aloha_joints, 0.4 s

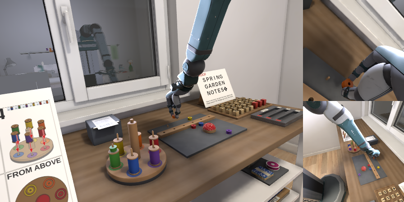R joints -1 89 64 -10 0, 710 29 61, 0 0 -100, 100 2 0, 7, tips 15 31 124, 15 62 126, 7 44 69. Torso joints 863. Base. Camera 97 427 323, 87 -42 -26, -45 -89 -9
[-0.022, 1.549, 1.116, -0.172, 0.000, 0.07, 0.015, 0.031, 0.124, 0.015, 0.062, 0.126, 0.007, 0.044, 0.069, 0.863, 0.000, 0.000, 0.000]

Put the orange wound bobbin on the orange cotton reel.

[-0.171, 1.393, 1.361, -0.259, -0.003, 0.00, 0.015, 0.038, 0.123, 0.016, 0.054, 0.124, 0.007, 0.044, 0.065, 0.863, 0.000, 0.000, 0.000]
